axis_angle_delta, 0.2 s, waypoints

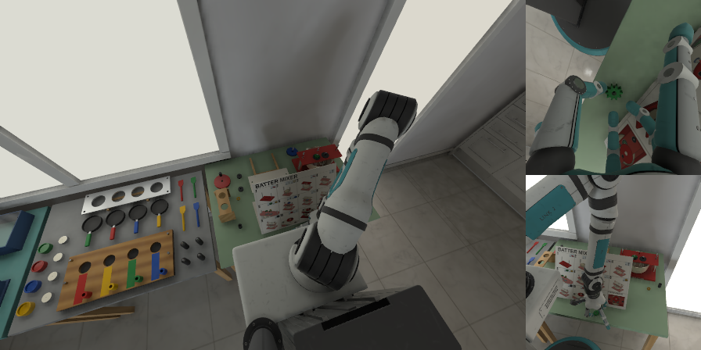R 243 -181 841, 0 0 -100, 91 -42 0, 44, tips 0 -30 146, 106 -35 135, 17 24 147, -18 25 146, -113 -36 129. Base. Camera 10 165 1794, 54 -16 -83, -28 -96 0

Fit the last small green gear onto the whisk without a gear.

position: 0.1 0.0 -0.8; gripper: 4.4; thumb: 0.0 0.0 0.0; index: 0.4 -0.1 -0.4; middle: 0.0 0.0 -0.1; ring: 0.0 0.0 0.0; little: 0.1 0.0 0.0
base: 0.0 0.0 0.0
